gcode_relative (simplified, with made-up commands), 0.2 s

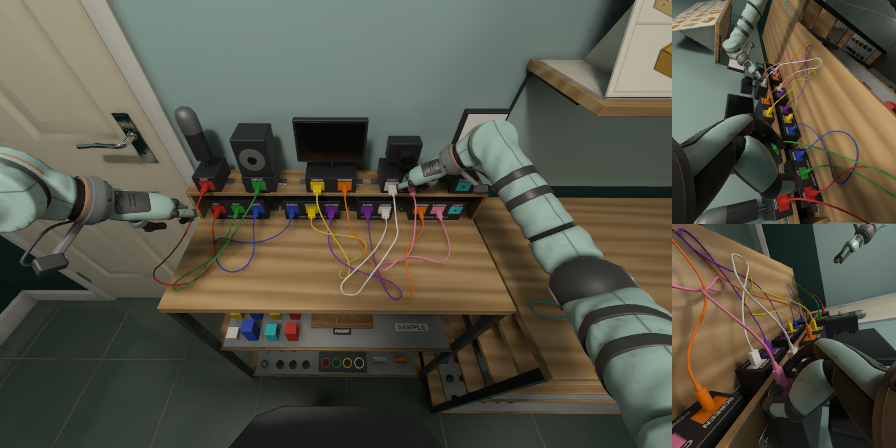R 629 -191 944, 43 5 -90, -12 99 -1, 12, tips 17 22 91, 14 56 92, 6 37 56. L 440 293 1026, 40 17 -90, -37 93 1, 10, tips 14 -23 90, 15 -56 91, 6 -37 62. Base. Head 0 41. Camera 143 1 1365, 66 0 -75, 0 -100 0

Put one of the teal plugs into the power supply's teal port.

T1 G91 G1 X-1.1 Y-0.2 Z0.8 A0.0 B0.0 C0.0 S11.2
T1 M100 (thumb) -1.0 1.3 0.0
T1 M100 (index) 0.8 -0.9 0.0
T1 M100 (middle) 0.0 0.2 2.5
T2 G91 G1 X0.0 Y0.0 Z0.0 A0.0 B0.0 C0.0 S10.7
